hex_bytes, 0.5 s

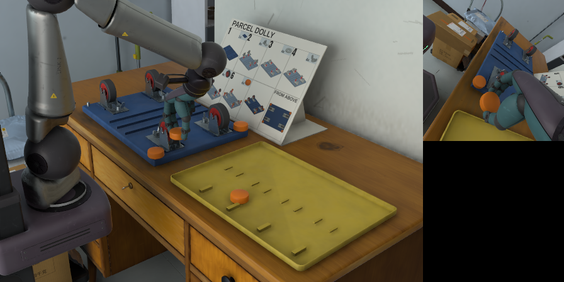R -80 541 1152, 0 100 -1, -55 1 84, 35, tips 15 22 124, 23 72 126, 6 71 125, -10 43 56, -22 42 51. Base. Camera 661, 0 44 90, 100 0 0

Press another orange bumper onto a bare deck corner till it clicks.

8DFDDC80180180745AC8F7F97C781F80182480C80382280E7FF80C7F4800800800800800800
